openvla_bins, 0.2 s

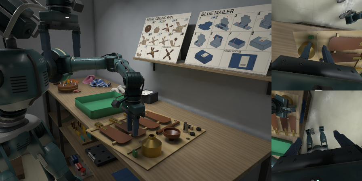R -221 -110 595, -1 96 26, -40 24 -88, 110. L -13 162 789, -2 96 27, -50 -24 83, 38. Base. Camera 477, 1 -96 -26

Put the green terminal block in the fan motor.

128 128 128 128 128 128 255 131 154 117 128 134 129 87 128 128 128
